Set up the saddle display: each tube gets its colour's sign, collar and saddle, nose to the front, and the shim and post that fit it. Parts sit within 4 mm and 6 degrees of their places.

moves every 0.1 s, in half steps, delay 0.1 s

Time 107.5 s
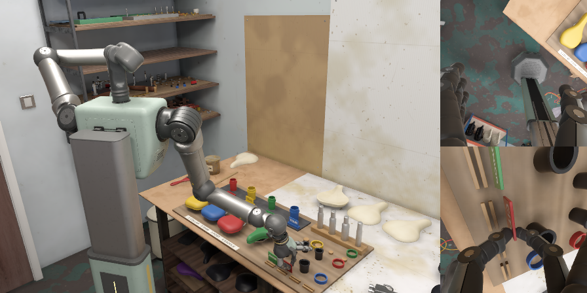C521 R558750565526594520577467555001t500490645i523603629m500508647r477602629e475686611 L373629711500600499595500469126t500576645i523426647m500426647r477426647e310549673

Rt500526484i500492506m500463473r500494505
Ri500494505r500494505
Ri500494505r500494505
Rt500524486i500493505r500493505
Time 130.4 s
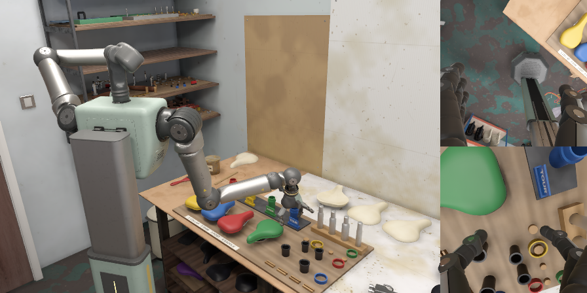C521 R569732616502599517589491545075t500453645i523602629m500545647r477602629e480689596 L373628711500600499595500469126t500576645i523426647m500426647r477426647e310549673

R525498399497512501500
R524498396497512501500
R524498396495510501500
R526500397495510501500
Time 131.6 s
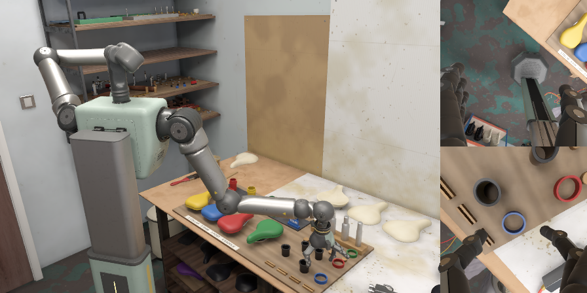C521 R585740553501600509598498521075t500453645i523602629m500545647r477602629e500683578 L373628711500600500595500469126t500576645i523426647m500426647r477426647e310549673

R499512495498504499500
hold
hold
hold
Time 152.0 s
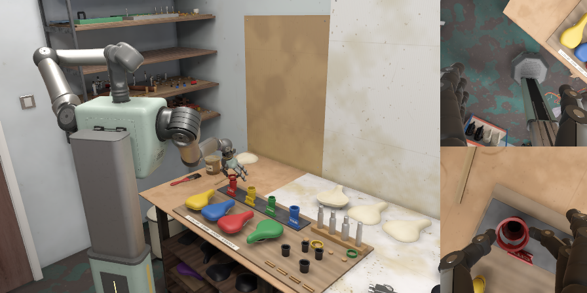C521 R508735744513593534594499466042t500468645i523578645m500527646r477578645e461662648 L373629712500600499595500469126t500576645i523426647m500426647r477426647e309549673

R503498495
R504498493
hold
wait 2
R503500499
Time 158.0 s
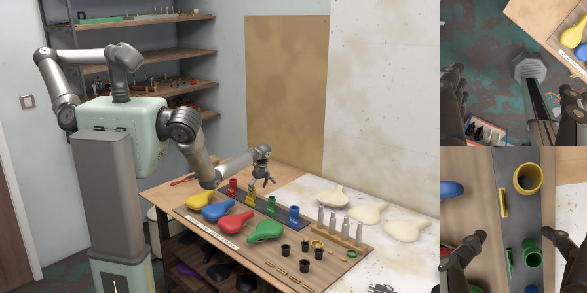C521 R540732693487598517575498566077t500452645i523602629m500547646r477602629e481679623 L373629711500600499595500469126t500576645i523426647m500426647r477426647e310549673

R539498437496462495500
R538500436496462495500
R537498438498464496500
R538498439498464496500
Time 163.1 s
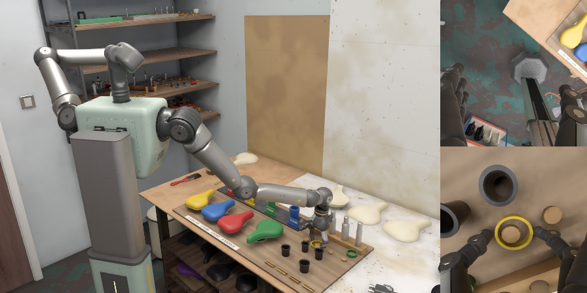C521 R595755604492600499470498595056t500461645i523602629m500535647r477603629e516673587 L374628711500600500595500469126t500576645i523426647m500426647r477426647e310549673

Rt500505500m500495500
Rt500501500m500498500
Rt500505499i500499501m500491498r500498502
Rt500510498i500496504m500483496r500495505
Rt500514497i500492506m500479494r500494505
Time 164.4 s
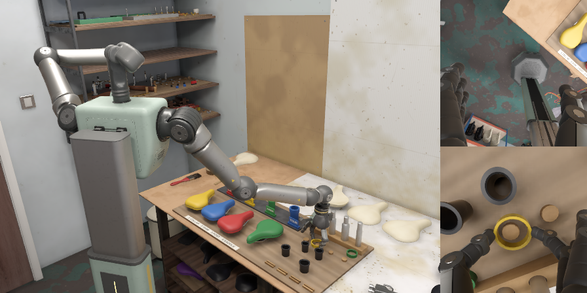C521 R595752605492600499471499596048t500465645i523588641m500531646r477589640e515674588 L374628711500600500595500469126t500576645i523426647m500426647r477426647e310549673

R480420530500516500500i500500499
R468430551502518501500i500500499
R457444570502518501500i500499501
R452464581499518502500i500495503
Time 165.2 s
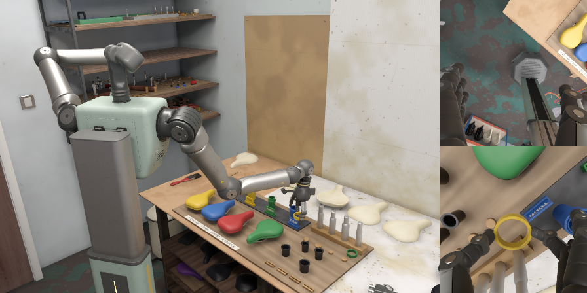C521 R579733633492600502497498600048t500465645i523583643m500531646r477586642e500680601 L373629711500600499595500469126t500576645i523426647m500426647r477426647e310549673

R448496588500518500500
R448496588502516501500i500496502
R449496586502516501500
R449494586502518501500
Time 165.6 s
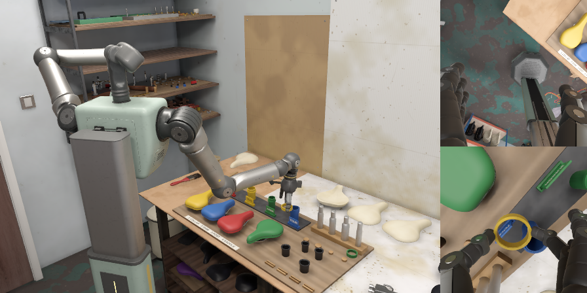C521 R568732652492600502510499599048t500465645i523579645m500531646r477586642e495681607 L373629711500600500595500469126t500576645i523426647m500426647r477426647e310549673

R449494586502518501500
R448496588502518501500
R450496589502518501500
R449494586502518501500
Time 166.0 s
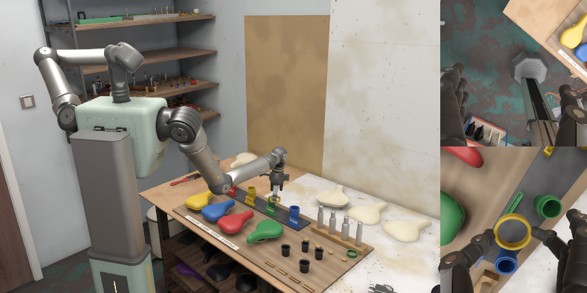C521 R557732672492600504524498597048t500465645i523578645m500531646r477586642e491681613 L373629711500600500595500469126t500576645i523426647m500426647r477426647e310549673

R449494586500516500500
R449494586500516500500
R450494584502518501500
R449496586503518499500
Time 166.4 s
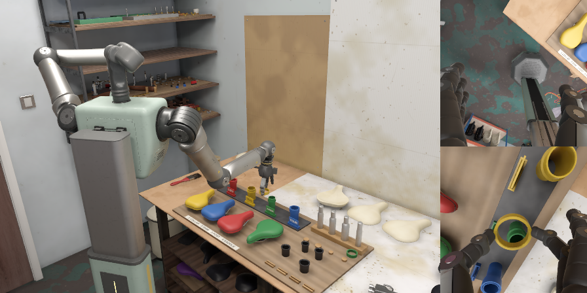C521 R546731692492600504537499593048t500465645i523578645m500531646r477586642e490678621 L373629711500600499595500469126t500576645i523426647m500426647r477426647e310549673

R449498586503518499500
R457502577502518501500
R462506564502518501500
R472510548502518501500
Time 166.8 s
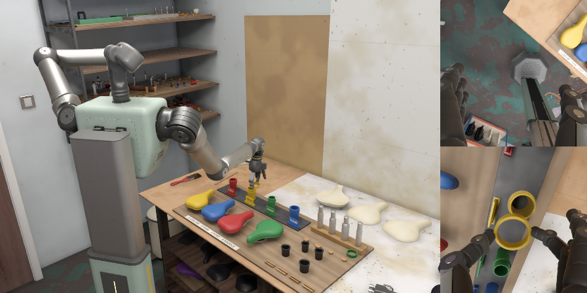C521 R536732710492600506549499587048t500465645i523578645m500531646r477586642e488672631 L373629712500600499595500469126t500576645i523426647m500426647r477426647e310549673

R483512529500516500500
R490506513
R496502502503502499500
hold
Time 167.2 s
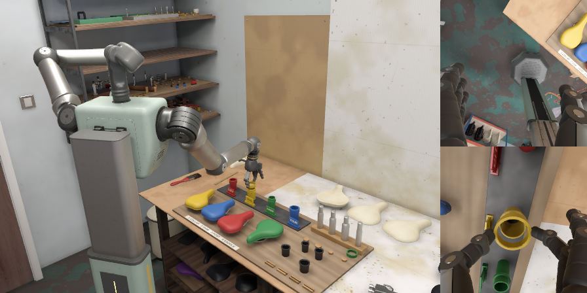C521 R532734716493600506557499582048t500465645i523578645m500531646r477586642e488668636 L373629712500600499595500469126t500576645i523426647m500426647r477426647e310549673

hold
R499498497500500500500
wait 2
R500498496
hold
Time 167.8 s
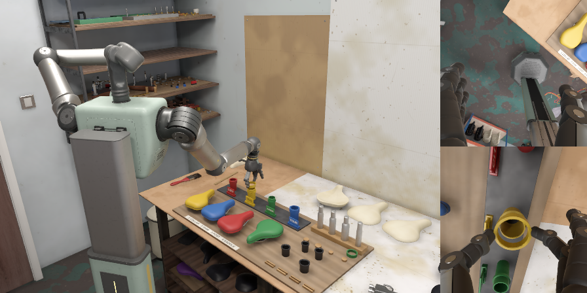C521 R533734716493600507557498582048t500465645i523578645m500531646r477586642e487669636 L373629712500600499595500469126t500576645i523426647m500426647r477426647e310549673

hold
hold
R499500497
R500504496497500501500
R500506496
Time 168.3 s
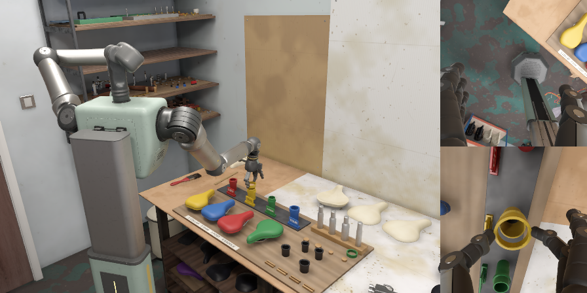C521 R533734716493600507557498582048t500465645i523578645m500531646r477586642e487669636 L373629711500600499595500469126t500576645i523426647m500426647r477426647e310549673

R502508497
R501510498
R499508497
R499508497
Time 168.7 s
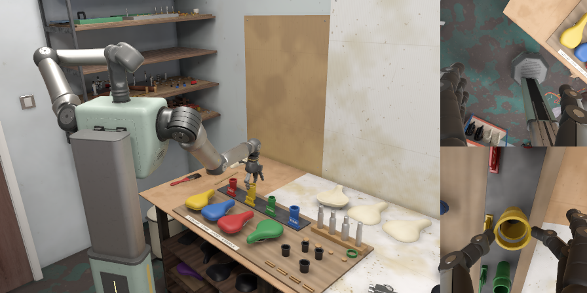C521 R533737716493600506557499582048t500465645i523578645m500531646r477586642e488668637 L373629712500600499595500469126t500576645i523426647m500426647r477426647e310549673

R499510497
R499508497
R499508497
R499510497
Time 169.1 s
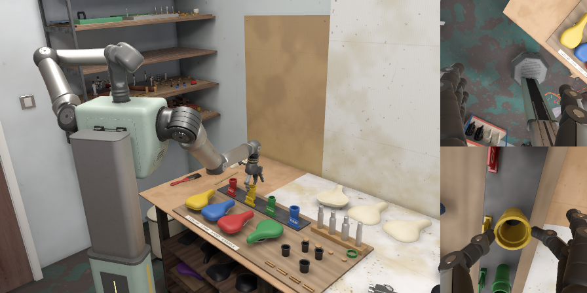C521 R533739716493600506557499582048t500465645i523578645m500531646r477586642e488668637 L373629711500600499595500469126t500576645i523426647m500426647r477426647e310549673

R499510497
R499506497
R499502497
hold
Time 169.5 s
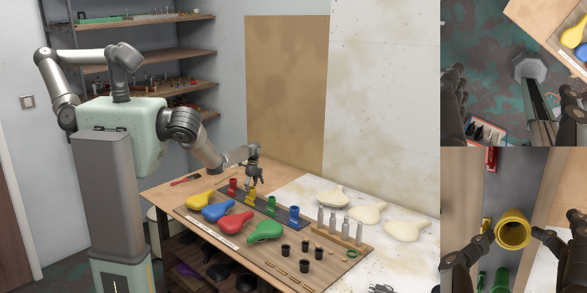C521 R533741716493600506557499582048t500465645i523578645m500531646r477586642e488668637 L373629712500600499595500469126t500576645i523426647m500426647r477426647e310549673

hold
Rt500508498m500487497
Rt500501500m500498500
R500498496t500499500m500501500
hold
Rt500499500
Rt500499500m500500499
Rt500495500m500503500
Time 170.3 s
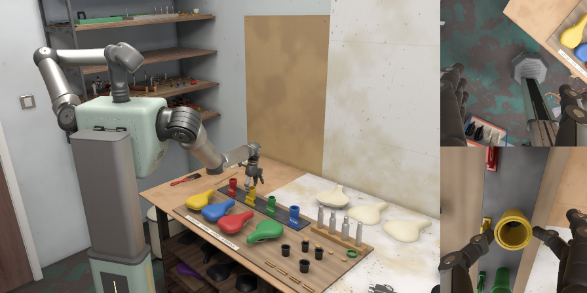C521 R533741715493600506557499582052t500464645i523578645m500533647r477586642e488668637 L373629712500600499595500469126t500576645i523426647m500426647r477426647e310549673

Rt500492500i500511494m500509500r500507495
Rt500492500i500514492m500510500r500509494
Rt500495500i500517489m500507500r500509493
Ri500513491m500503500r500509493
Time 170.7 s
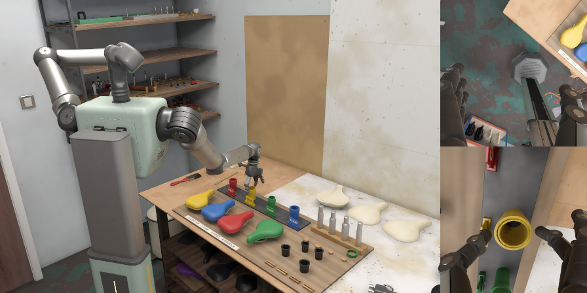C521 R533741715493600506557499582064t500458645i523586641m500540647r477591638e488668637 L373629711500600499595500469126t500576645i523426647m500426647r477426647e310549673

Ri500510492r500507494
Ri500507495r500508493
hold
hold
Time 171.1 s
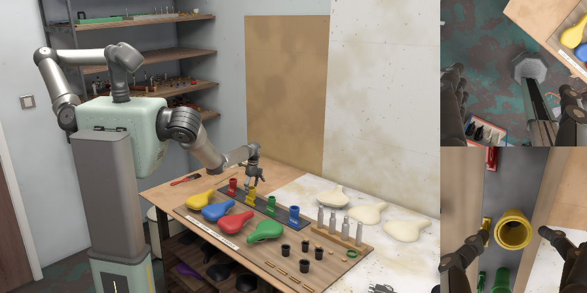C521 R533741715493600506557499582069t500456645i523600631m500543647r477598633e488668637 L373629711500600499595500469126t500576645i523426647m500426647r477426647e310549673

hold
R499496497
R499490497r500504496
R499482497
R499468497500502500500r500503498
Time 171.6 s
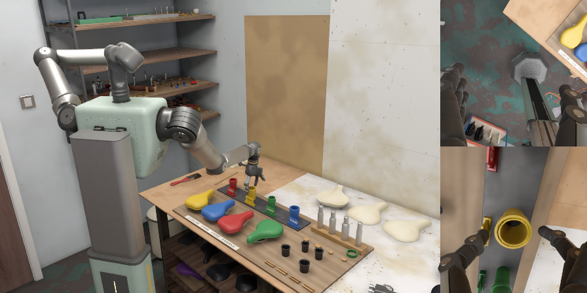C521 R533740715493600506557499582069t500456645i523602629m500543647r477599632e488668637 L373629712500600499595500469126t500576645i523426647m500426647r477426647e310549673

R495462485501508503500
R484468453504520505500r500503497
R477478424507532509500
R481488410508536510500r500501499
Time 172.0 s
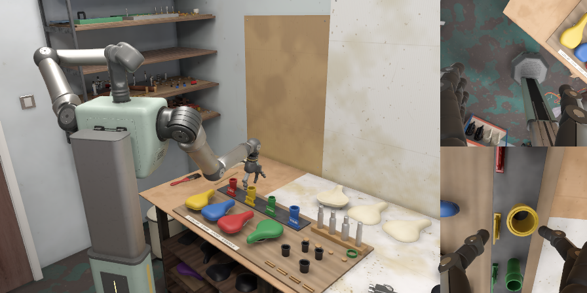C521 R531733709491599509566499575069t500456645i523602629m500543647r477602630e485673632 L373629712500600499595500469126t500576645i523426647m500426647r477426647e310549673

R490496406508536507500
R509502406508536507500
R527502411508536507500
R539500414508536507500
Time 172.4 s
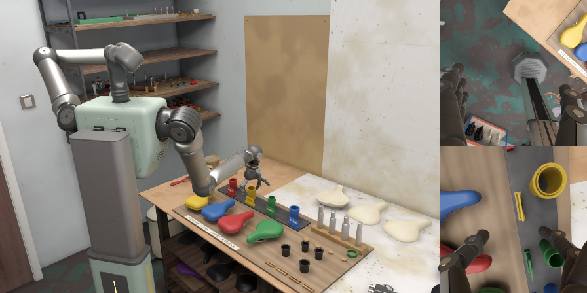C521 R531732689490598518584499554069t500456645i523602629m500543647r477602629e474684617 L373628711500600499595500469126t500576645i523426647m500426647r477426647e310549673

R544500414509536505500
R547500416508536502500
R549500420508536502500
R554500420510536503500
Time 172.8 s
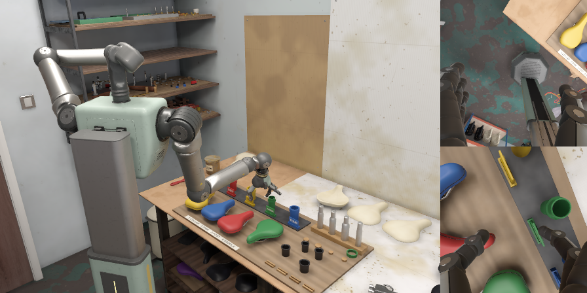C521 R541732671493596528596499528069t500456645i523602629m500543647r477603629e468686611 L373629711500600499595500469126t500576645i523426647m500426647r477426647e310549673

R555500423511534502500
R555500423509534501500
R554498420509536501500
R553498422510536499500
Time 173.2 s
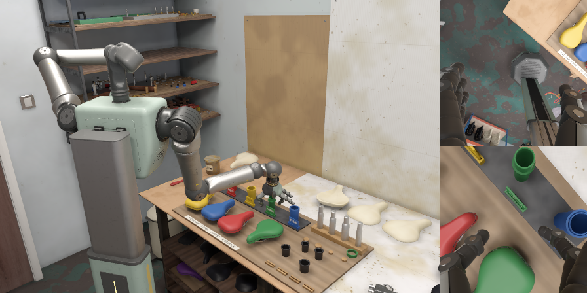C521 R553732655500593536600499501069t500456645i523602629m500543647r477603629e466686612 L373629712500600499595500469126t500576645i523426647m500426647r477426647e310549673

R553500422508536498500
R553500422508536498500
R553500422509536496500
R553500422509536496500
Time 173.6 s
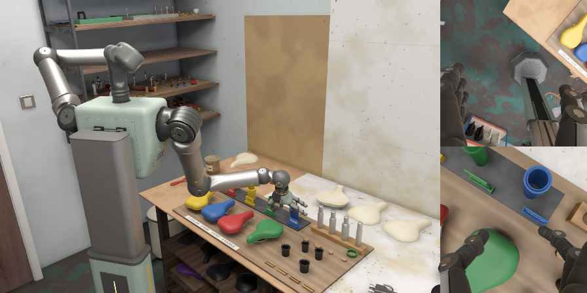C521 R565733638512590542596499474069t500456645i523602629m500543647r477603629e469684618 L373629711500600500595500469126t500576645i523426647m500426647r477426647e310549673

R552500424509536496500
R553498422508536495500
R552498424506536494500
R551500426506536494500
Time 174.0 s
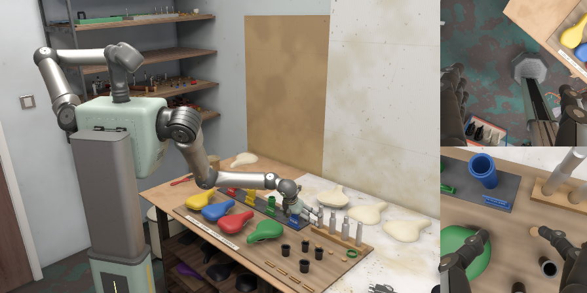C521 R577733621527586543586499448069t500456645i523602629m500543647r477603629e477679625 L373629711500600499595500469126t500576645i523426647m500426647r477426647e310549673

R552500424509536493500
R553498422507536492500
R554500425504532493500
R562500423502520497500
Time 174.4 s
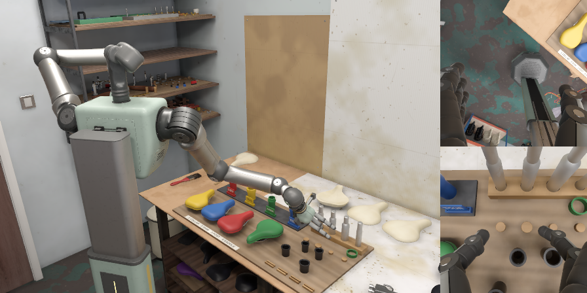C521 R589733605542582539568499427069t500456645i523602629m500543647r477603629e490673630 L373629711500600500595500469126t500576645i523426647m500426647r477426647e310549673

R571498423501508498500
R579498426
R586500441e584480436
R596502464
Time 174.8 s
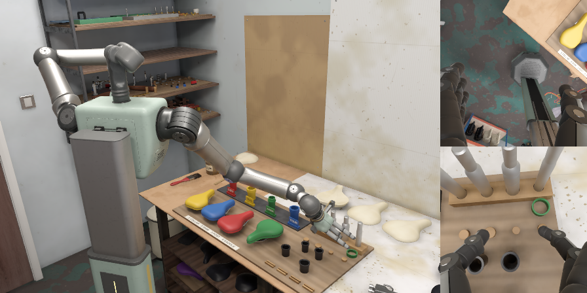C521 R606733588546581537564499423069t500456645i523602629m500543647r477603629e506670620 L373628711500600499595500469126t500576645i523426647m500426647r477426647e310549673

R593512488
R574534500
R548548505
R523548504
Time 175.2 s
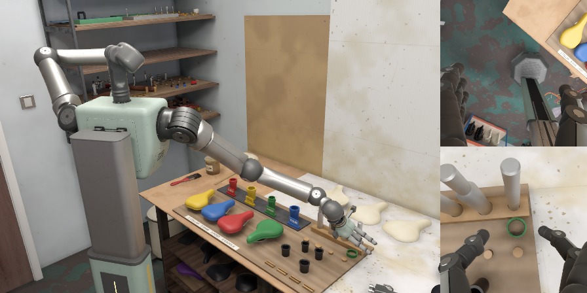C521 R625739586545581537564499423069t500456645i523602629m500543647r477603629e523663606 L374628711500600499595500469126t500576645i523426647m500426647r477426647e310549673

R506536501
R497516501
R496502500
hold
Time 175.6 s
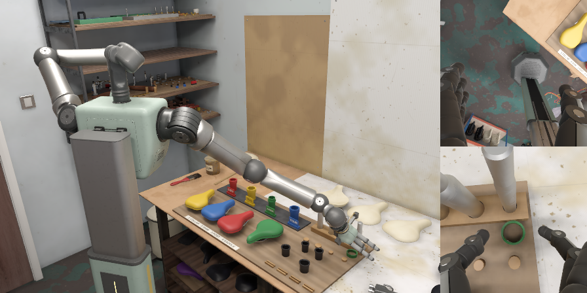C521 R627745587546581537564499423069t500456645i523602629m500543647r477603629e526661600 L373628711500600500595500469126t500576645i523426647m500426647r477426647e310549673

hold
R498498499
Rt500501500m500499500
R498504499502500492500t500504500m500495500
R497512501506500485500t500505500
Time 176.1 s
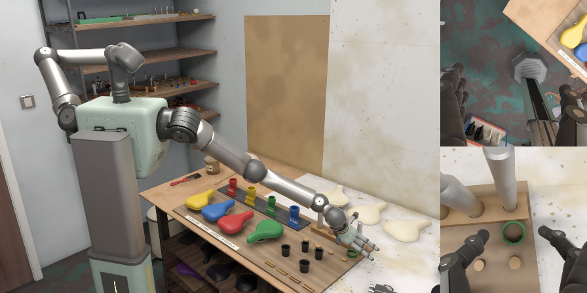C521 R627745587546581537564499423069t500456645i523602629m500543647r477603629e526661600 L374628711500600500595500469126t500576645i523426647m500426647r477426647e310549673

R496518502509500480500m500495500
R496520502509500480500m500496500
R497526501505500487500t500501500m500499500
R498534499t500502500m500497500
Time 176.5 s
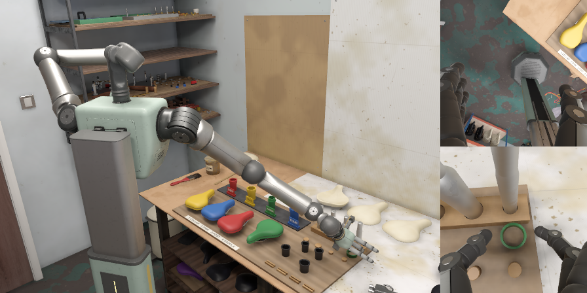C521 R627749587556572541563495423060t500460645i523602629m500537647r477603629e525663600 L373628711500600499595500469126t500576645i523426647m500426647r477426647e310549673

R497530498501500498500m500499500
R497520498m500501500
R498510499m500501500
hold
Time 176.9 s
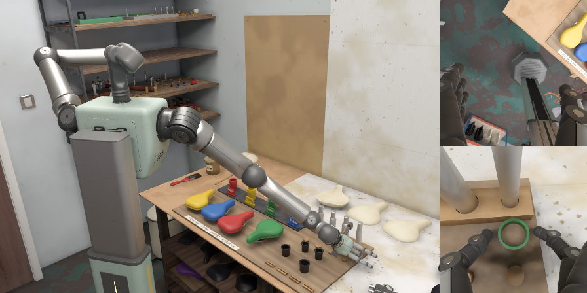C521 R627755587557570542563495423057t500461645i523602629m500536647r477603629e525664594 L374628711500600500595500469126t500576645i523426647m500426647r477426647e310549673

hold
hold
Rt500501500m500499500
Rt500505500m500495500
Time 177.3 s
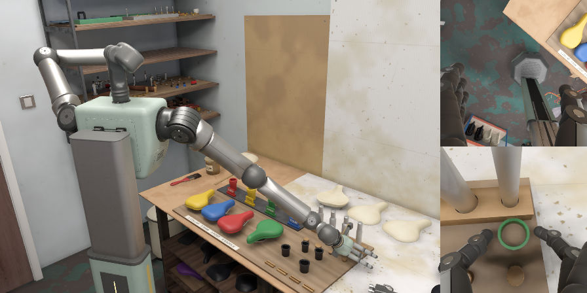C521 R627755587557570542563495423058t500461645i523602629m500536647r477603629e526664593 L373629711500600499595500469126t500576645i523426647m500426647r477426647e310549673

hold
Rm500495500
R498502499t500505500m500495500
Rt500505500m500495500
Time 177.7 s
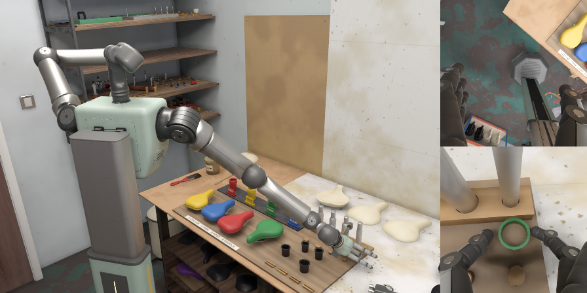C521 R627755588557570543563495423052t500462645i523602629m500532647r477603629e526664593 L373629711500600499595500469126t500576645i523426647m500426647r477426647e310549673

Rt500505500m500495500
Rt500505500m500495500
Rt500505500m500495500
Rm500495500
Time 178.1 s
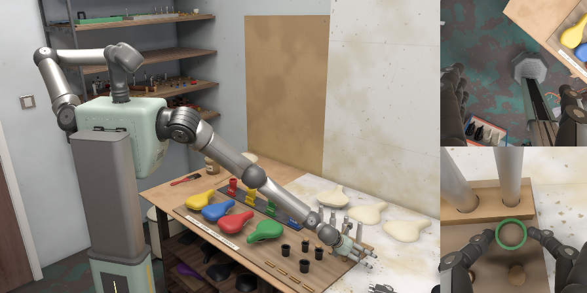C521 R627755588557570543563495423045t500463645i523602629m500526647r477603629e526664593 L373629711500600499595500469126t500576645i523426647m500426647r477426647e310549673

Rt500505500m500495500
Rt500502500m500499500
Rt500506499i500499501m500494498r500499501
Rt500511498i500495504m500487495r500494505
Rt500516497i500494505m500481493
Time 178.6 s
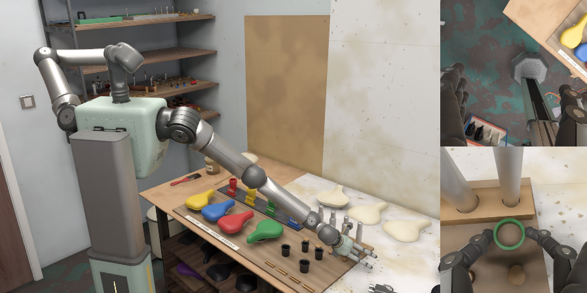C521 R627755588557570543563495423042t500463645i523602630m500523647r477602629e526664593 L373629711500600499595500469126t500576645i523426647m500426647r477426647e310549673

Ri500494505m500483494r500494505
Ri500494505r500494505
Ri500494505r500493505
Ri500493505r500493505
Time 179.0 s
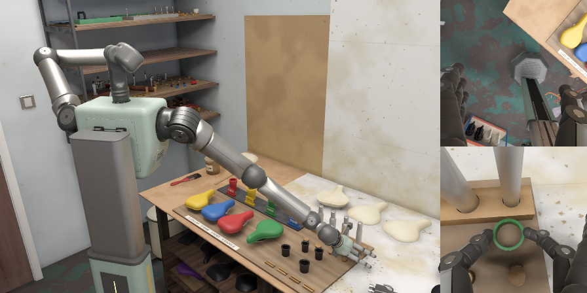C521 R627755588557570543563495423039t500463645i523596634m500520646r477596634e526664593 L373629711500600499595500469126t500576645i523426647m500426647r477426647e310549673

Ri500495503r500493504
Rr500493504e492508498
Ri500497502r500494504e483518490
R501500498t500515497i500495503r500494503e479524485
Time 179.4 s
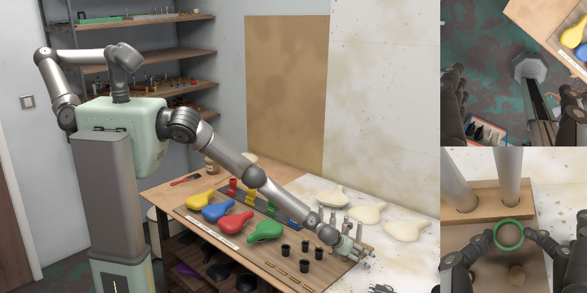C521 R627755588557570543563495423039t500464645i523589640m500520646r477588640e525664592 L373629711500600499595500469126t500576645i523426647m500426647r477426647e310549673

Re479522481
Re480520474
R500500500499500497500i500498501r500497501e483516469
Re485514466
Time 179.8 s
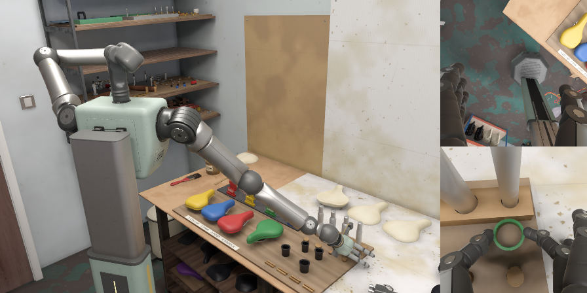C521 R627756587557571542563495423039t500464645i523584643m500521646r477581644e521669588 L373628711500600499595500469126t500576645i523426647m500426647r477426647e310549673

Re489508463
R500498500e495504462
Ri500498501e498500460
R499498502e502496462
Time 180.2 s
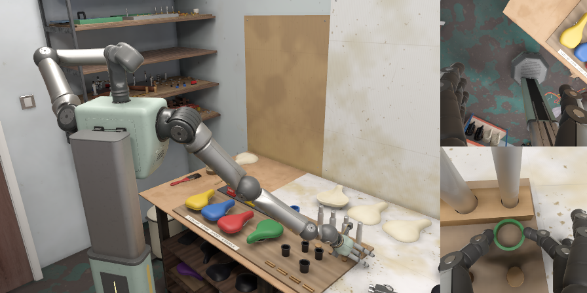C521 R627756587557570542563495423039t500464645i523583643m500521646r477579645e519671580 L373628711500600500595500469126t500576645i523426647m500426647r477426647e310549673

Re504492465
R499482502
R498460503497500501500
R490436513493500500500e449540519
